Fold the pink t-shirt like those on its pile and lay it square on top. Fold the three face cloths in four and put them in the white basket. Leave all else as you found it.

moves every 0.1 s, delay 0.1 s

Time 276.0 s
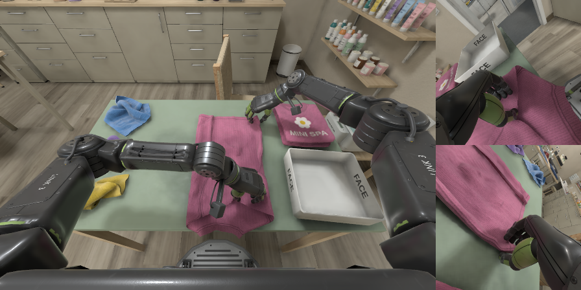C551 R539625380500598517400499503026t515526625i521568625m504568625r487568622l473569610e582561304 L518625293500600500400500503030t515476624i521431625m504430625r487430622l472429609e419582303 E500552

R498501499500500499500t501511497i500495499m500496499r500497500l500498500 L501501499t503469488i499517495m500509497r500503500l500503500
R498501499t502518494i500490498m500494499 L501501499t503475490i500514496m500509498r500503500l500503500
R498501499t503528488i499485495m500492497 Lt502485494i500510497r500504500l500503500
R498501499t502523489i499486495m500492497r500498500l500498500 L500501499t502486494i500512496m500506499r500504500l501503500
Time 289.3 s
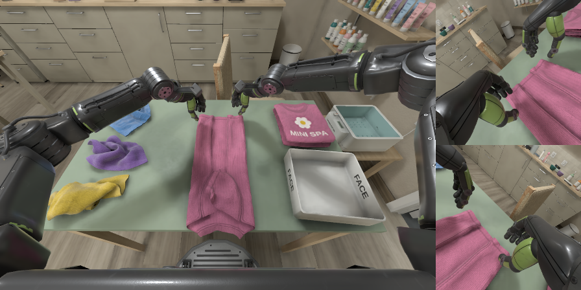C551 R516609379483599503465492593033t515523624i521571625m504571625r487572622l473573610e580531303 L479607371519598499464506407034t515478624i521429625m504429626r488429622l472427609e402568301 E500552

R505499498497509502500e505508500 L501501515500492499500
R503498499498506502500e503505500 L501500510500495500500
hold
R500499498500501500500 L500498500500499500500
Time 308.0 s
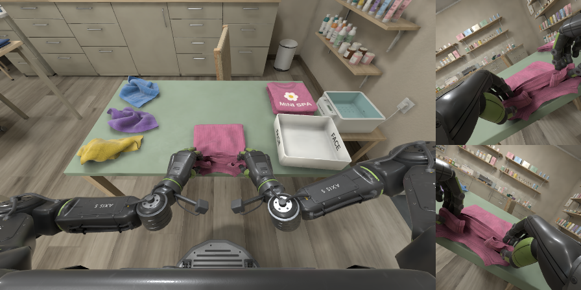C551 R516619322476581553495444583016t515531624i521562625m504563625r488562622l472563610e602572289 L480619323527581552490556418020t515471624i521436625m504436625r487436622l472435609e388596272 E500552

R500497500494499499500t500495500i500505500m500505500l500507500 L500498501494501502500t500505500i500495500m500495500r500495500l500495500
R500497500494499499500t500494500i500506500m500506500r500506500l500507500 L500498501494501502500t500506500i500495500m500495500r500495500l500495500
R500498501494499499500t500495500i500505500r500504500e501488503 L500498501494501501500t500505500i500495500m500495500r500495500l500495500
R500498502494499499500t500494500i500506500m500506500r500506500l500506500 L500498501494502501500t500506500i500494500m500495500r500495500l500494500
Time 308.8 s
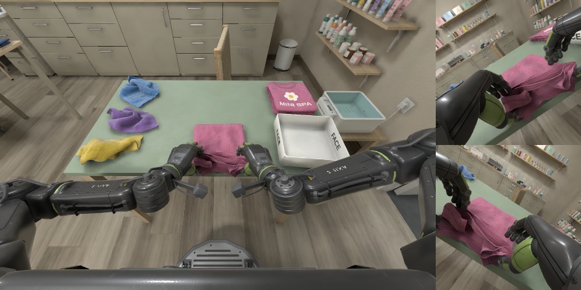C551 R516619323478590536490461591042t515518624i521576625m504576625r488576621l472578610e603564290 L480619323524590535485539409044t515482624i521424625m504424625r487423622l472421609e388590278 E500552

R500498501495499499500t500495500r500505500 L500498501495501502500t500505500i500495500m500496500r500495500l500495500
R500498501496499499500t500496500i500504500m500504500r500504500l500504500 L500498500496501501500m500497500
R500499500497499500500i500502500m500502500 L500499500497500500500m500498500
hold
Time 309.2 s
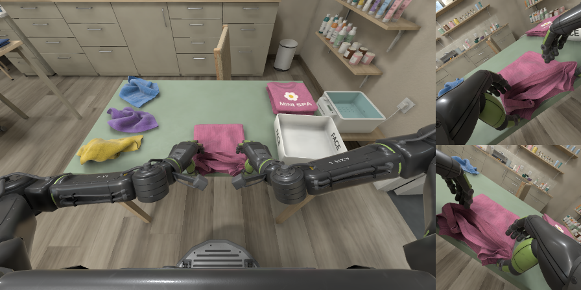C551 R516618323478593529488468594053t515513624i521581625m504581625r488582621l472584610e604561290 L480618324523593528483532407055t515488624i521418625m504419625r487418622l472415609e388587280 E500552

hold
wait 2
R500501499 L500501499
R500504498 L500503499
R500505498 L500505499
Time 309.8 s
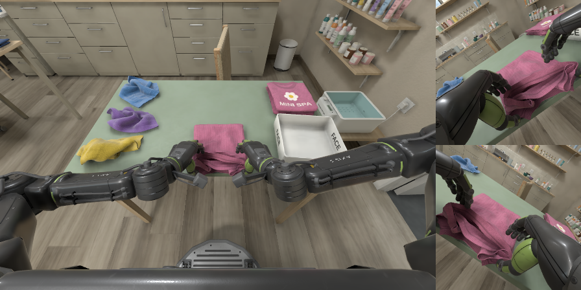C551 R516619323478594528488469594056t514511624i521583625m504583625r488583621l472586610e604560290 L480619324523594526483531406057t515489624i521417625m504417625r487417622l472415609e388587280 E500552

R500504498 L500505499
hold
R500501499
hold
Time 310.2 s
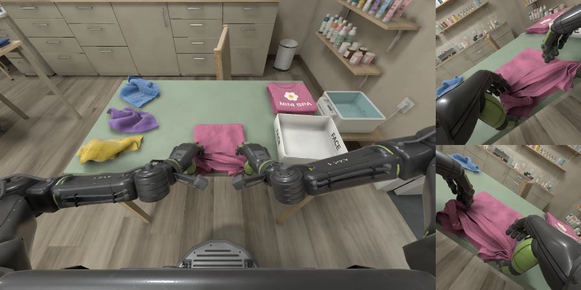C551 R516621323478594527488469594056t514511624i521583625m504583625r488583621l472586610e604562290 L480621324523594526483531406057t515489624i521417625m504417625r487417622l472415609e388588280 E500552

R500499499
hold
R500500500 L500500499
R500503501 L500503500
R500504501 L500505500
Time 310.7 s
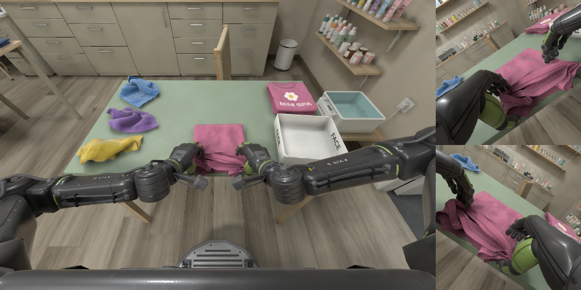C551 R516621323478594528488469594056t514511624i521583625m504583625r488583621l472586610e604562290 L480621324523594526483531406057t515489624i521417625m504417625r487417622l472415609e388588280 E500552

hold
hold
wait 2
B499500500
B497500500
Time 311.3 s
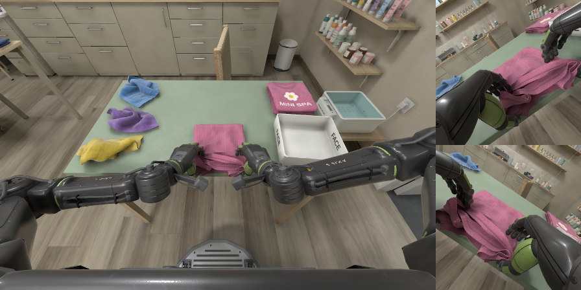C551 R516622323478594527488469594056t514511624i521583625m504583625r488583621l472586610e604563290 L480622324523594526483531406057t515489624i521417625m504417625r487417622l472415609e388589279 E500552

hold
B498500500
hold
hold
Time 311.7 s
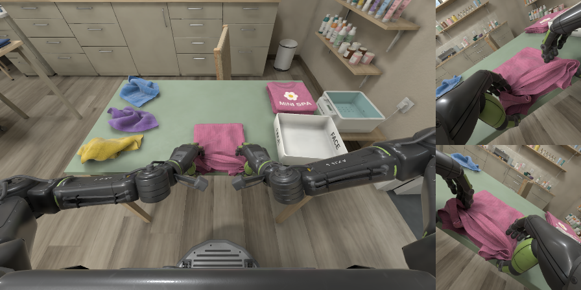C551 R516622323478594528488469594056t514511624i521583625m504583625r488583621l472586610e604563290 L480622324523594526483531406057t515489624i521417625m504417625r487417622l472415609e388589279 E500552

B499500500
B498500500
B498500500
B497500500
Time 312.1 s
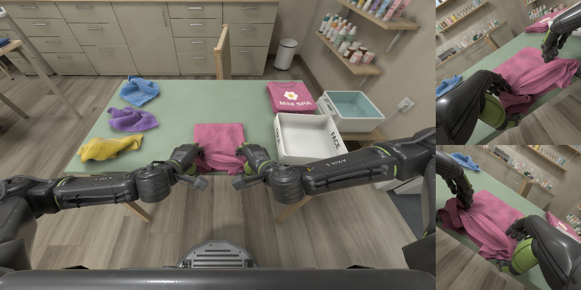C551 R516622323478594527488470594056t514511624i521583625m504583625r488583621l472586610e604563290 L480623324523594526483530406057t515489624i521417625m504417625r487417622l472415609e388589279 E500552

B497500500
B497500500
B497500500
B496500500
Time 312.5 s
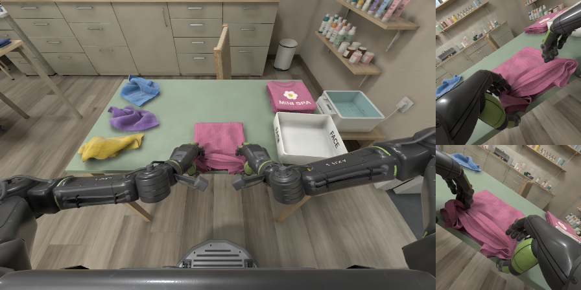C551 R516622323478594528488469594056t514511624i521583625m504583625r488583621l472586610e604563290 L480622324523594526483531406057t515489624i521417625m504417625r487417622l472415609e388589279 E500552

B496500500
B495500500
B495500500
B495500500
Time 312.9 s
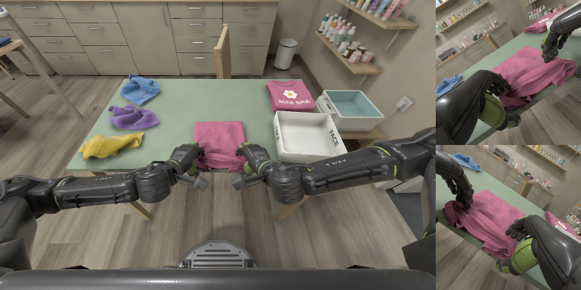C551 R516622323478594528488469594056t514511624i521583625m504583625r488583621l472586610e604563290 L480622324523594526483531406057t515489624i521417625m504417625r487417622l472415609e388589279 E500552

B495500500
B495500500
B495500500
B495500500
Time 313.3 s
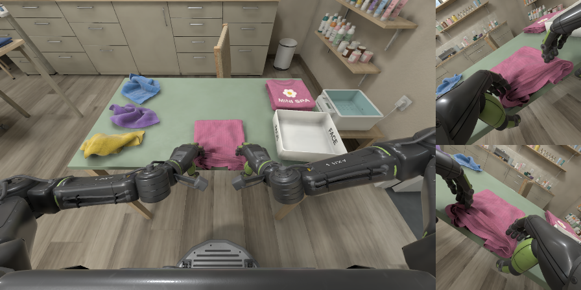C551 R516622323478594527488469594056t514511624i521583625m504583625r488583621l472586610e604563290 L480622324523594526483531406057t515489624i521417625m504417625r487417622l472415609e388589279 E500552

B495500500
B494500500
B494500500
B495500500
